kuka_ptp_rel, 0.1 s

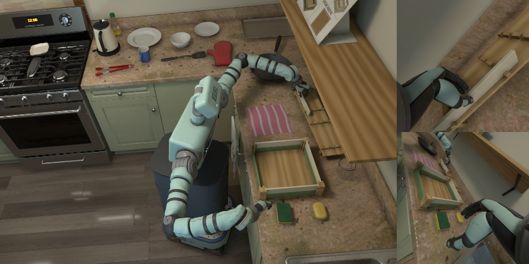R joints 32 94 3 99 155 -87 -11, 450 -352 1140, 12 19 -98, 51 83 22, 60, tips 12 3 104, 17 76 106, 4 76 105. L joints 44 101 -37 94 95 -67 62, 512 538 1006, 0 0 -100, -90 -44 0, 15, tips 12 -25 105, 18 -53 105, 3 -53 105. Torso joints 221. Base. Camera 508 -1023 2421, -27 60 -76, 94 34 -7

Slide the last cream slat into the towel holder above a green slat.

R: GRIP(59.9)
L: PTP_REL {A1 -0.33, A2 -0.10, A3 -0.11, A4 0.10, A5 -0.43, A6 0.46, A7 0.12}
